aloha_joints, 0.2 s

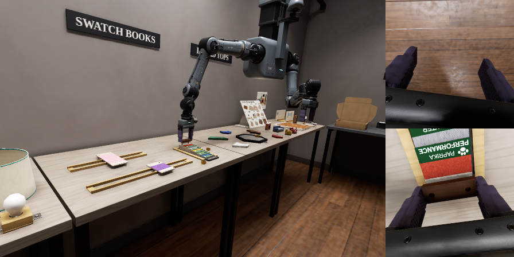R joints 3 93 -96 79 3 14 -101, 22 -701 64, 0 0 -100, 21 -98 0, 75. L joints 14 -6 -44 100 11 -115 33, 390 -44 223, 0 0 -100, 0 100 0, 94. Torso joints 567. Base. Camera 1057 -1362 382, -81 55 -20, 55 83 6
[0.237, -0.111, -0.762, 1.753, 0.200, -2.008, 0.582, 1.00, 0.058, 1.624, -1.681, 1.387, 0.052, 0.237, -1.771, 0.79, 0.567, 0.000, 0.000, 0.000]

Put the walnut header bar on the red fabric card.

[0.237, -0.111, -0.762, 1.753, 0.200, -2.008, 0.582, 1.00, 0.055, 1.596, -1.682, 1.358, 0.056, 0.237, -1.767, 0.68, 0.567, 0.000, 0.000, 0.000]
